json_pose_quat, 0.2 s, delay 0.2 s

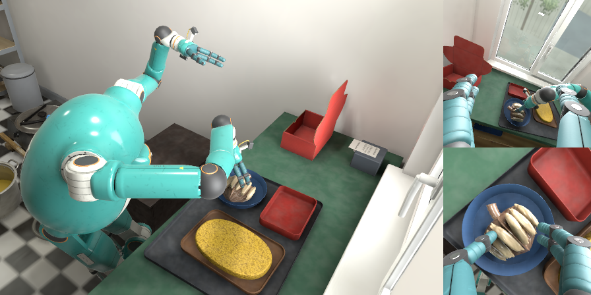R 503 67 82, 34 -3 -94, 37 -91 16, 67, tips 0 -43 145, 12 41 146, -12 41 146. L 363 322 410, 85 -49 -18, -42 -84 34, 126, tips 0 75 145, 12 -74 147, -12 -74 147. Base. Camera 439 -921 986, -1 79 -62, 100 6 6
{"right": {"position": [0.503, 0.067, 0.082], "rotation": [0.048, 0.964, 0.201, 0.168], "gripper": 0.067, "thumb": [0.000, -0.043, 0.145], "index": [0.012, 0.041, 0.146], "middle": [-0.012, 0.041, 0.146]}, "left": {"position": [0.363, 0.322, 0.410], "rotation": [0.273, 0.765, -0.065, 0.580], "gripper": 0.126, "thumb": [0.000, 0.075, 0.145], "index": [0.012, -0.074, 0.147], "middle": [-0.012, -0.074, 0.147]}, "base": [0.000, 0.000, 0.000]}

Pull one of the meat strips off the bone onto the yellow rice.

{"right": {"position": [0.505, 0.067, 0.083], "rotation": [0.067, 0.970, 0.067, 0.225], "gripper": 0.082, "thumb": [0.000, -0.050, 0.145], "index": [0.012, 0.048, 0.146], "middle": [-0.012, 0.048, 0.146]}}
